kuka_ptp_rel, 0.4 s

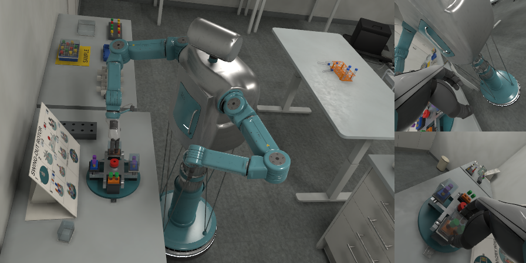R joints 81 32 -101 100 74 -38 2, 442 -33 116, 0 0 -100, 35 94 0, 40, tips 15 18 124, 21 73 125, 4 73 124. L joints 54 89 -63 133 117 -69 -76, 240 275 203, 0 0 -100, 36 93 0, 53, tips 15 -13 124, 21 -81 125, 4 -81 125. Torso joints 405. Base. Camera 894 1137 1329, -46 -61 -64, -87 47 18

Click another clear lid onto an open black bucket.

R: PTP_REL {A1 0.10, A2 0.10, A3 0.11, A4 0.19, A5 0.06, A6 -0.17, A7 0.04}
R: GRIP(46.5)
R: SET_thumb({thumb_x -0.3, thumb_y -5.3, thumb_z 0.1})
R: SET_index({index_x -0.2, index_y 3.5, index_z -0.3})
R: SET_middle({middle_x 0.0, middle_y 5.8, middle_z 0.3})
L: PTP_REL {A1 -0.04, A2 -0.01, A3 -0.04, A4 -0.06, A5 -0.01, A6 0.02, A7 -0.08}
L: GRIP(53.0)
